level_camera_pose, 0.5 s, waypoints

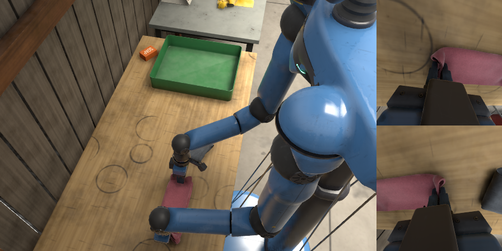R -34 1200 608, -3 99 -12, 21 12 97, 8. L -84 1200 382, 2 99 11, 21 -12 97, 13. Base. Camera 1222, 0 81 59, 100 0 0
R492800402497599488521512597008 L479800346502599511521488597013 B500500500

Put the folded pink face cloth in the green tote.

R491778406500600500522500598005 L478778349500600500521500598007
